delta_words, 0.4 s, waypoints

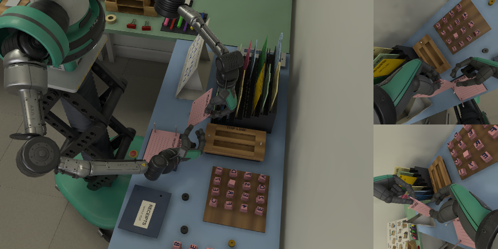R 30 1037 778, 16 0 99, 76 64 -12, 19, tips 15 30 124, 24 64 126, 6 64 125, -10 40 66, -21 39 59. L 79 986 817, -63 77 11, -76 -64 13, 0, tips 15 -39 124, 23 -53 125, 7 -54 125, -10 -42 56, -22 -42 51. Base. Camera 1184, 0 79 61, 100 0 0

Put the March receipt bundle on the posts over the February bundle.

R right 3 up 3 away 13 tipnear 5 tipleft 1 close 1t499500500i500500500m500500500r500500499l500500500 L right 0 tipaway 0t502489496i498505498m499505498r500500501l501500500 B500500500
